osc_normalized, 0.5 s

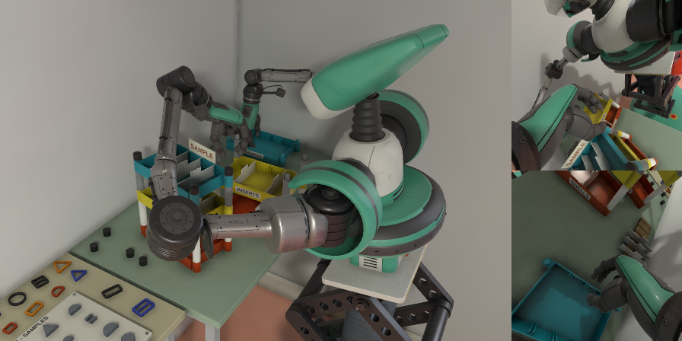R 549 -425 78, -1 -39 -92, 0 92 -39, 30, tips 15 24 124, 24 69 126, 7 69 126, -10 40 66, -21 39 59. L 342 91 349, -3 -9 -100, 61 79 -9, 24, tips 15 -28 124, 24 -66 125, 6 -66 125, -10 -40 66, -21 -40 59. Base. Camera -197 1023 978, 38 -75 -53, -88 -47 3

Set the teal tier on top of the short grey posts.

[0.005, -0.011, -0.063, -0.014, 0.008, -0.018, 0.37, 0.000, 0.000, 0.000, 0.000, 0.000, 0.000, 0.000, 0.000, 0.000, 0.000, 0.000, 0.000, 0.000, 0.000, 0.000, 0.000, 0.000, 0.000, 0.000, 0.000, 0.000, 0.51, 0.000, 0.000, 0.000, 0.000, 0.000, 0.000, 0.000, 0.000, 0.000, 0.000, 0.000, 0.000, 0.000, 0.000, 0.000, 0.000, 0.000, 0.000]
